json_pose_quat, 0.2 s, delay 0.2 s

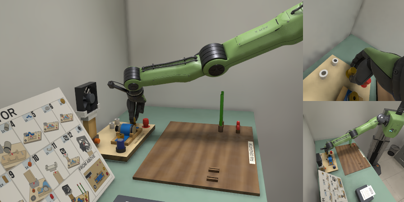R 351 -740 51, 8 -12 -99, -81 -59 1, 27, tips 11 26 123, 23 69 126, 7 67 125, -10 41 58. Base. Camera 998 148 428, -62 -74 -27, -76 65 -3
{"arm": {"position": [0.351, -0.740, 0.051], "rotation": [0.036, 0.889, -0.452, 0.064], "gripper": 0.027, "thumb": [0.011, 0.026, 0.123], "index": [0.023, 0.069, 0.126], "middle": [0.007, 0.067, 0.125], "ring": [-0.010, 0.041, 0.058]}, "base": [0.000, 0.000, 0.000]}

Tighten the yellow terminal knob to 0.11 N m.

{"arm": {"position": [0.353, -0.741, 0.052], "rotation": [-0.009, 0.968, -0.244, -0.049], "gripper": 0.032, "thumb": [0.015, 0.023, 0.125], "index": [0.023, 0.070, 0.126], "middle": [0.006, 0.071, 0.126], "ring": [-0.010, 0.040, 0.065]}}
